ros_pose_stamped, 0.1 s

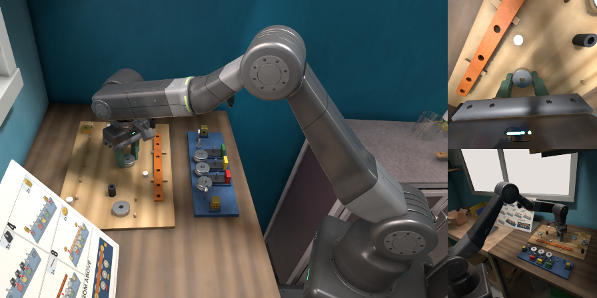R 724 8 876, 0 0 -100, 27 96 0, 38. Base. Camera 335 555 1509, 18 -75 -64, -92 -36 17
pose: {position: {x: 0.7241, y: 0.0076, z: 0.8761}, orientation: {x: -0.135, y: -0.991, z: 0.001, w: 0.001}}
gripper: {position: 0.0382}
base: {forward: 0.0000, left: 0.0000, turn_left: 0.000}

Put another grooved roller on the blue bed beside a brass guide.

pose: {position: {x: 0.7237, y: 0.0074, z: 0.8782}, orientation: {x: -0.135, y: -0.991, z: 0.001, w: 0.001}}
gripper: {position: 0.0282}
base: {forward: 0.0000, left: -0.0001, turn_left: 0.000}
